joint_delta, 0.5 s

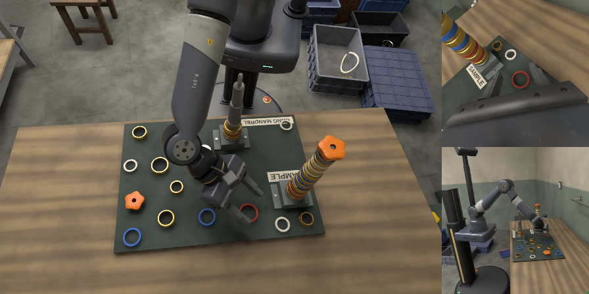R joints 8 61 72 -118 -58 -122, 633 92 73, 22 73 -65, 96 -28 1, 60. Torso joints 510. Base. Camera 820 32 674, -47 -5 -88, -18 98 4

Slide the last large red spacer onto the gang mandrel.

R491520486506508498500 B500500500
